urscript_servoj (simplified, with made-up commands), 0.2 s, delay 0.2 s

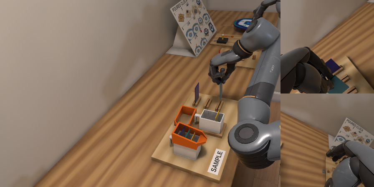R joints 75 58 -37 106 -114 100 -126, 531 -86 1090, 0 0 -100, 100 0 0, 96, tips 17 -13 122, 29 106 124, 6 107 125, -18 107 121. L joints 46 44 -42 122 30 -109 82, 561 134 945, 0 -1 -100, -92 -39 0, 0, tips 17 -40 123, 24 -55 124, 6 -53 125, -13 -40 60. Torso joints 572. Camera 102 802 1436, 69 -46 -56, -61 -79 -11
right: servoj([1.3064, 1.0123, -0.6444, 1.8575, -1.9929, 1.7426, -2.1952])
right: rq_move(0)
right: set_thumb([0.017, -0.013, 0.122])
right: set_index([0.029, 0.106, 0.124])
right: set_middle([0.006, 0.107, 0.125])
right: set_ring([-0.018, 0.107, 0.121])
left: servoj([0.7996, 0.7723, -0.7351, 2.1289, 0.5305, -1.9060, 1.4242])
left: rq_move(255)
left: set_thumb([0.017, -0.040, 0.123])
left: set_index([0.024, -0.055, 0.124])
left: set_middle([0.006, -0.053, 0.125])
left: set_ring([-0.013, -0.040, 0.060])
set_torso([0.572])

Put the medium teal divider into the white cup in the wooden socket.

right: servoj([1.3086, 1.0108, -0.6447, 1.8571, -1.9929, 1.7445, -2.1943])
left: servoj([0.8383, 1.0627, -0.6832, 2.2919, 0.7639, -1.8339, 1.4640])
left: set_thumb([0.018, -0.051, 0.119])
left: set_index([0.024, -0.049, 0.123])
left: set_middle([0.006, -0.048, 0.122])
left: set_ring([-0.013, -0.041, 0.057])
